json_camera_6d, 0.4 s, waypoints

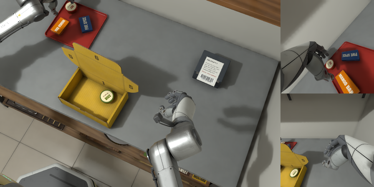R 85 33 1037, -44 -3 90, 63 -72 28, 22, tips 15 32 134, 25 70 136, 6 70 135, -11 70 131. L -338 -382 1390, 4 26 97, -67 72 -17, 70, tips 12 -8 134, 25 -94 136, 6 -94 135, -11 -95 132. Base. Camera 1253, -1 -37 -93
{"right": {"position": [0.085, 0.033, 1.037], "rotation": [-0.637, -0.693, -0.337, 0.632, -0.720, 0.285], "gripper": 0.022, "thumb": [0.015, 0.032, 0.134], "index": [0.025, 0.070, 0.136], "middle": [0.006, 0.070, 0.135], "ring": [-0.011, 0.070, 0.131]}, "left": {"position": [-0.338, -0.382, 1.390], "rotation": [0.743, 0.639, -0.199, -0.668, 0.724, -0.170], "gripper": 0.070, "thumb": [0.012, -0.008, 0.134], "index": [0.025, -0.094, 0.136], "middle": [0.006, -0.094, 0.135], "ring": [-0.011, -0.095, 0.132]}, "base": [0.000, 0.000, 0.000]}

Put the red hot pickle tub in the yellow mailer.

{"right": {"position": [0.086, 0.033, 1.037], "rotation": [-0.637, -0.692, -0.338, 0.632, -0.721, 0.284], "gripper": 0.022, "thumb": [0.016, 0.032, 0.133], "index": [0.025, 0.070, 0.135], "middle": [0.006, 0.070, 0.135], "ring": [-0.011, 0.070, 0.131]}, "left": {"position": [-0.322, -0.429, 1.415], "rotation": [0.874, 0.468, -0.134, -0.486, 0.852, -0.196], "gripper": 0.070, "thumb": [0.011, -0.008, 0.134], "index": [0.024, -0.094, 0.136], "middle": [0.006, -0.095, 0.135], "ring": [-0.011, -0.095, 0.132]}, "base": [0.000, 0.000, 0.000]}
